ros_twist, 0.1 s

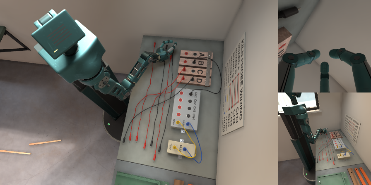R 76 540 117, 0 99 -10, -31 10 95, 23, tips 0 -20 152, 17 10 152, -17 10 152. Base. Camera 550 -42 1247, -33 15 -93, 70 70 -14

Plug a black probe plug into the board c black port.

twist: {linear: {x: 0.003, y: 0.000, z: -0.015}, angular: {x: 0.01, y: 1.11, z: -0.31}}
gripper: {position: 0.023}
thumb: {thumb_x: 0.000, thumb_y: 0.000, thumb_z: 0.000}
index: {index_x: 0.000, index_y: 0.000, index_z: 0.000}
middle: {middle_x: 0.000, middle_y: 0.000, middle_z: 0.000}
cmd_vel: {linear: {x: 0.000, y: 0.000}, angular: {z: 0.00}}
